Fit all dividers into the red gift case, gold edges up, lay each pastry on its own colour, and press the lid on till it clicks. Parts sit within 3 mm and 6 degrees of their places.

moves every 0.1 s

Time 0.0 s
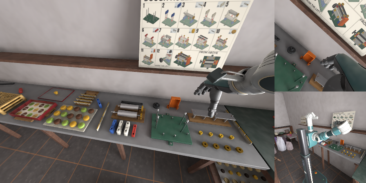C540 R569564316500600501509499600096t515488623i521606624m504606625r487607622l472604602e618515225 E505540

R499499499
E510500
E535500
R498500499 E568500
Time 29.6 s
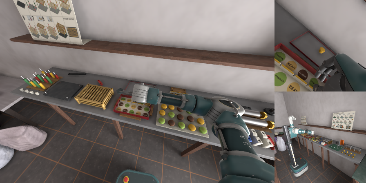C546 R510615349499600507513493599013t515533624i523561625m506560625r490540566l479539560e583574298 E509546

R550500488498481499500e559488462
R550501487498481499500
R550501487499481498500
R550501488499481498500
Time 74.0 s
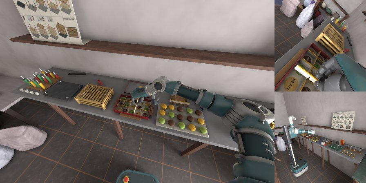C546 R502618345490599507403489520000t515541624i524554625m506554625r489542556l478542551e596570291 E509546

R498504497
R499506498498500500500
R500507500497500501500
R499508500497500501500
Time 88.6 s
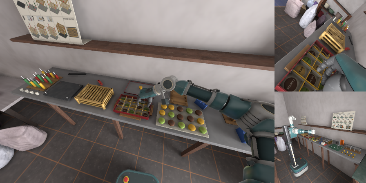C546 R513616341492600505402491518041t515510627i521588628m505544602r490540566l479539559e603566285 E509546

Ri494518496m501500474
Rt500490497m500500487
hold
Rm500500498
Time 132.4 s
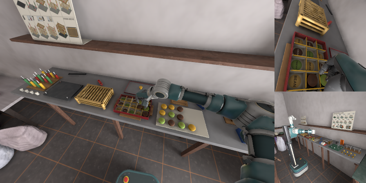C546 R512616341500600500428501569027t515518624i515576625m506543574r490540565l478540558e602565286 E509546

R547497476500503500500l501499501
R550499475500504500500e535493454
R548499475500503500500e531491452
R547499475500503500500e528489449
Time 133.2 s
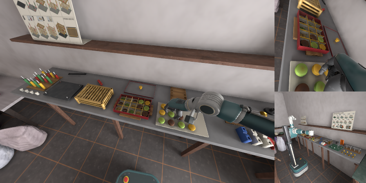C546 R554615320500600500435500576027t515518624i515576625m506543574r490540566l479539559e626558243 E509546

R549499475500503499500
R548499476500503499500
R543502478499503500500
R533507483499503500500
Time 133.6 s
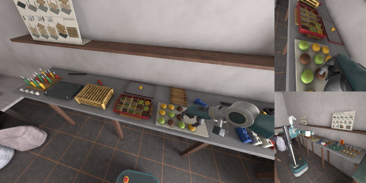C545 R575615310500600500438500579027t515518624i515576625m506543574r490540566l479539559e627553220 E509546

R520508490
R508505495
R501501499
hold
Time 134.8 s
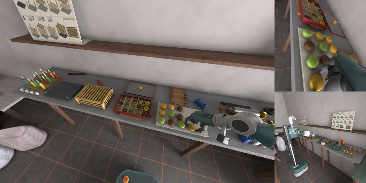C545 R581624307500600501440500580027t515518624i515576625m506543574r490540566l479539559e626553217 E509546

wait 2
Rt500503500i500497500
Rt500505500i500495500
hold
Rt500504500i500495500
Rt500504500
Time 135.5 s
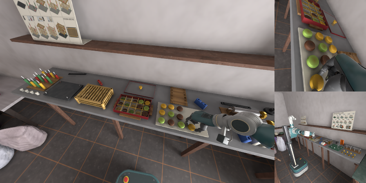C545 R581624307500600501440500580021t515522624i515571626m506543574r490540566l479539559e626553217 E509546

Rt500503499i500496499
Rt501505499i501494499m500500497r500500497l500500498
R499498500
R499495500t501507499i501493499m500500497l501500497
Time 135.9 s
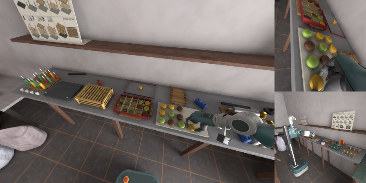C545 R581623308500600501440500580019t515523624i516570625m506543572r490540564l479539558e626553217 E509546

R498490499t500507499i500494499m500500497r500500497
R496486500m500500497l501501498
R487482503m500500497r500500497l500500498
R475481508500499500500
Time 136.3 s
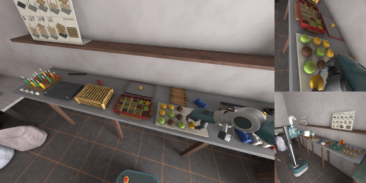C545 R577617309500600501439500580018t515524624i515569625m507544568r491540561l479539555e626553217 E509546

R461488512500498500500m500500497r499501498l500501498
R452495515500497500500
R449498515500496500500e499506546
R449499515500497500500i501494499m500501499r500501499l500501499e495506549
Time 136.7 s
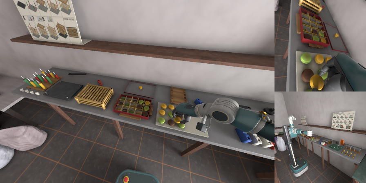C546 R557615315500600500436500577017t515524624i515569625m507544566r490540559l479540553e627556234 E509546

R449498515500497500500
R449499514500497501500
R450498515501497501500
R449499515500497500500
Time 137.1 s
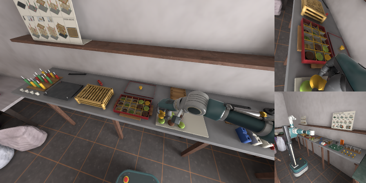C546 R536615322500600500432500574018t515524624i515568625m507544565r490541559l479541553e622561256 E509546

R449499515500497500500e475506551
R449498515501496500500
R450498514501496500500
R451500514500497500500
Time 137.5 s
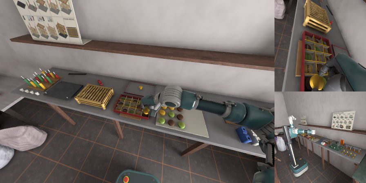C546 R514614329500600500428500570017t515524624i515568625m507544565r490541559l479541553e609564278 E509546

R460505511500498500500
R472509507501498501500
R486506503
R495502500
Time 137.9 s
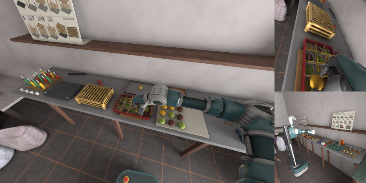C546 R504617332499600500427500568017t515524624i515568625m507544565r490541559l479541553e600567287 E509546

hold
hold
R499503499
R499507499
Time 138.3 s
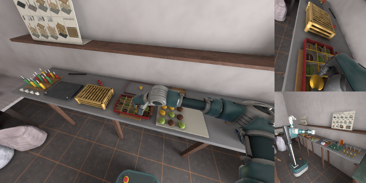C546 R504618332499600500427499568017t515524624i515568625m507544565r490541559l479541553e600568288 E509546

R500509499e500502499
R499508499
R499504500t501506499r500501499
hold
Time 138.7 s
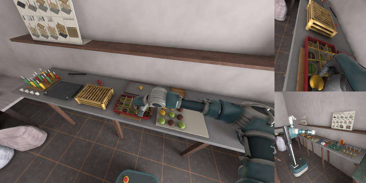C546 R504621332499600500427499568017t515524624i515568625m507544565r490542558l479541553e600569287 E509546

hold
hold
Rt500503500i500497500
Rt499500500i500499500
Rt500499500i500501500
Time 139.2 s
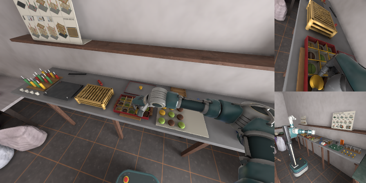C546 R504621332499600500427499568018t515524624i515569626m507544565r490542558l479541553e600569287 E509546

Rt500498500i500502500
Rt500498500i500503500
Rt500497500i500503500
Rt500495500i500505500m500499503r500499502l500499502
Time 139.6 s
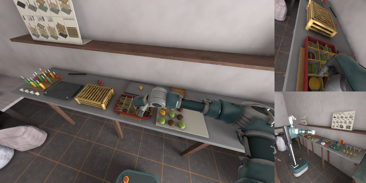C546 R504621332499600500427499568022t514521624i515572626m507544565r490542558l479541553e600569287 E509546

Rm500499506r500497503l500499504
R499500499i500503500m500500506r500499506
Ri500502500m500500506l500500503
hold
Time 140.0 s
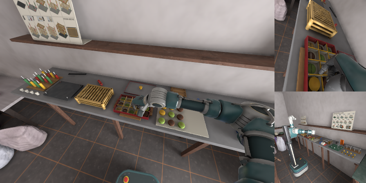C546 R504621332499600500427499568027t514518624i515576626m507544573r490540564l478540557e600569287 E509546

Rr500500502l500500502
R503495499r500500502
R509486500
R523484502500502499500l501499501
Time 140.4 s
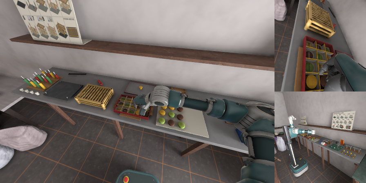C546 R508617332499600500427499568028t515518624i515576626m507544574r490540566l478540559e602567286 E509546

R540491503500503499500
R552497504499503500500
R555499505499504500500e529491463
R555499505500504499500e526489463
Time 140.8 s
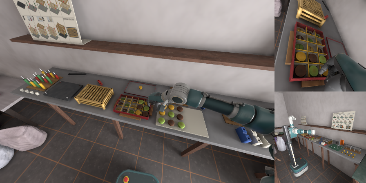C546 R530616334500600500431500573028t515518624i515576626m507544574r490540566l479539559e613563273 E509546

R554499504500504499500
R554499504500504499500
R554498505500504500500
R554499505500503500500
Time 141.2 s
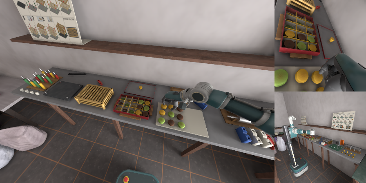C546 R554615337500600500436500576028t515518624i515576626m507544574r490540566l479539559e621560257 E509546

R554499505500504499500
R548502504500504499500
R537507503
R523508501500502500500
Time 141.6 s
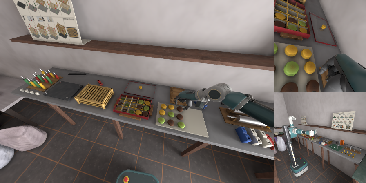C546 R573617338500600500439500579028t515518624i515576626m507544574r490540566l479539559e624559248 E509546

R509504500
R500500499500500499500
hold
hold
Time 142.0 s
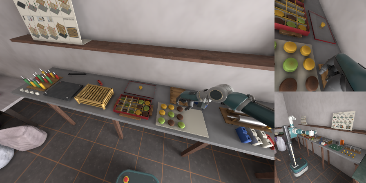C546 R575617338500600500439500580028t515518624i515576626m507544574r490540566l479539559e625560247 E509546

R499500499
R499501500
R499506500e500498501
R498512499
R498514499
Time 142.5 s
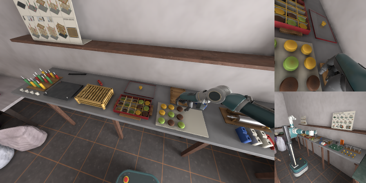C546 R575620338501600500439500580028t515518624i515576626m507544574r490540566l479539559e624559248 E509546

R498514499500501501500
hold
R499502499500500500500
hold
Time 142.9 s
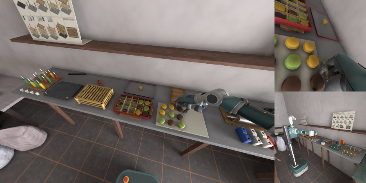C546 R574624338500600500440500580028t515518624i515576626m507544574r490540566l479539559e624561248 E509546

hold
Rt501503500i500497500
Rt501505500i500494500
hold
Rt500504500i500494500
Rt500504500
Rt500503499i500496499
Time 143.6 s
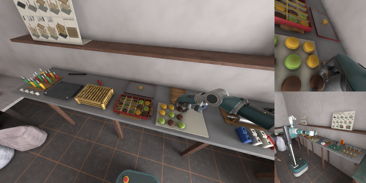C546 R574624338500600500440500580020t515522625i515571626m507544574r490540566l479539559e624561248 E509546

Rt500506499i500493498m500500497r500500497l500500498
R499497499
R498494499t500507499i501493499m500500497l500500497
R498488500m500500497r500500497
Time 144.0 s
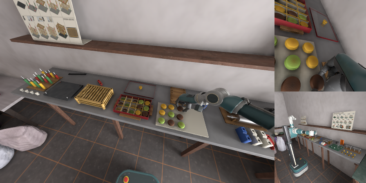C546 R574623338500600500440500580019t515522624i515569625m507544571r490540563l479539557e624560248 E509546

R495484500m500500497l501501498
R481482503500499500500t501507499m500500497r500500497l501501498
R464484508500498500500
R452490511500497499500m500500497r500501498l500500498
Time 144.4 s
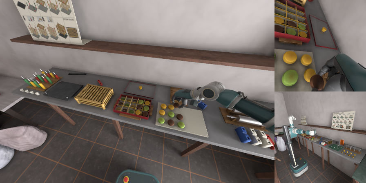C546 R564616341500600500438500579018t515523624i515569625m507544567r490540560l479540554e623560252 E509546

R446496512500496499500e485502538
R444498513501496500500e483502538
R444499512501497500500m500501500r499501499l500501499e479504539
R444499512500497500500e476503540
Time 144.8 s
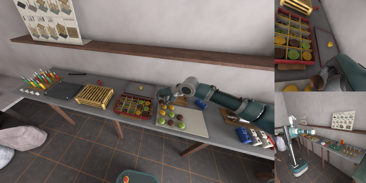C546 R540616347500600500434500575018t515524624i515568625m507544565r490542559l479541553e615561269 E509546

R444499512500496500500
R444499512501496500500
R444499512501496500500
R444499512500496500500
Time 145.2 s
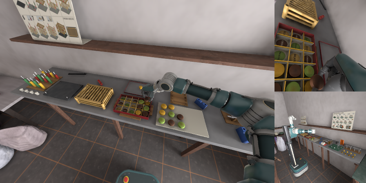C546 R516615353501600500429501571018t515524624i515568625m507545566r490542558l478541553e602562286 E509546

R446500511500497500500t501506499i501493499e462502532
R455505509501497500500e466503525
R467509506e475506516
R483507503e488505507
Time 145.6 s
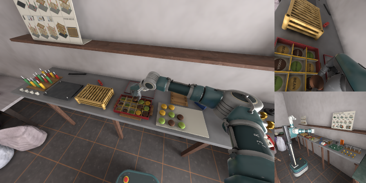C546 R500618357501600500427501568018t515524624i516568626m507545566r490542558l478541553e588564297 E509546

Rt500505499i500495499
Rt500504499i500496499l500500501
Ri500497499m500499501r500500501l500499501
R499500499500499500500t500503499m500499502r500500502l501499502
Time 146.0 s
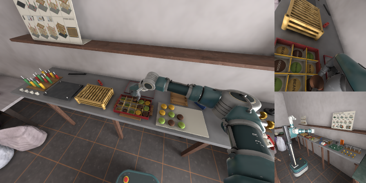C546 R499618357500600500427500568018t515524624i515568625m507544566r490542559l478541553e587564298 E509546

R498502499t500504499
R499505500t501506499i501494499
R499506500r500500499l500500499
R499505500t501507499m500501499
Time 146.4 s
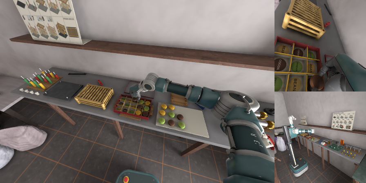C546 R499620357500600500427500568017t515524624i516568625m507544568r490542560l479540554e587565298 E509546

R498503499m500501498r500500498l500501499
Rl500501499
R499500499
hold
Rt500504500i500495499
Rt500501500i500498500
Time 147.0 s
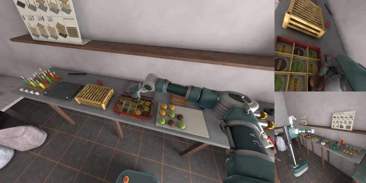C546 R499621357500600500427500568017t516524624i515568626m507545566r490542558l478541553e587566298 E509546

Rt500499500i500501500
Ri500502500
Rt500498500i500502500
Rt500498500i500503500
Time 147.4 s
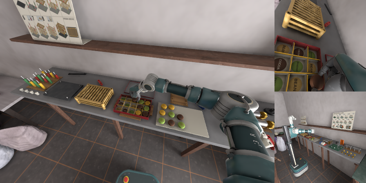C546 R499621357500600500427500568020t515523624i515570626m507545566r490542558l478541553e587566298 E509546

Rt500494500i500506500m500500501r500500501l500499501
Rt500496500m500499505r500500502l500500502
Rt500497500m500500506l501498505
Rt500499500m500500506r500500502l501499504
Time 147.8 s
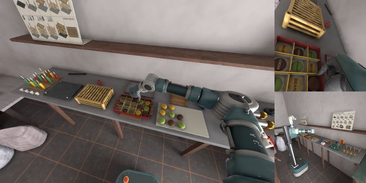C546 R499620357500600500427500568027t515518624i515576626m507544570r490542560l478540555e587566298 E509546

R500498499t500499500m499500504r500500502l501499504
R504491498500501500500r500500502
R511484496r500500502
R527487492500502500500m500500501r500500502l500500501
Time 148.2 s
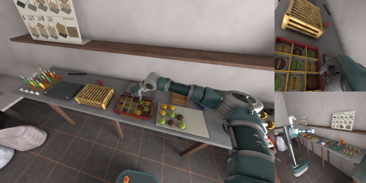C546 R502617356500600500427500568028t515518624i515576626m506544573r490542563l479539559e589564297 E509546

R541494489500503500500r500500502
R548498488500504500500e536495471
R549499487500504500500r500499501
R549499487499504500500r500499501
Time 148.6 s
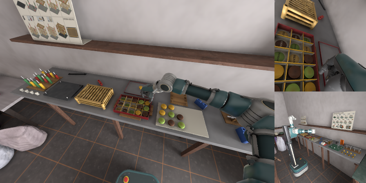C546 R521616352500600501431499572028t515518624i515576626m506544574r490541565l478539559e604562285 E509546

R548499487499504500500
R548499488500504500500r500499501
R548499488500504499500
R549499487499504499500e522492464
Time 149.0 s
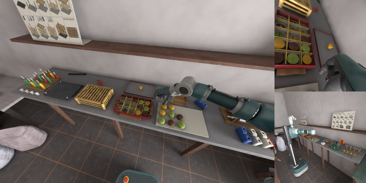C546 R543615346500600501436500577028t515517624i515576626m506544574r490540566l478539559e615562269 E509546

R547501487499504500500
R537505490500504500500
R525508493
R513506496
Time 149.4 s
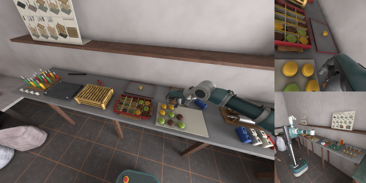C546 R560617342500600500440500580028t515517624i515576626m506544574r490540566l478539559e621560257 E509546

hold
hold
hold
R499500499500501500500
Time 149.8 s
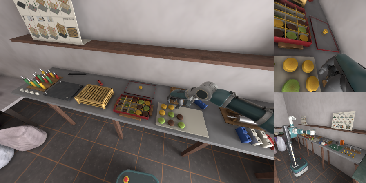C546 R561618342500600500440500580028t515517624i515576626m506544574r490540566l478539559e622560256 E509546

R499501499
R498506500
R498511500
R498514500
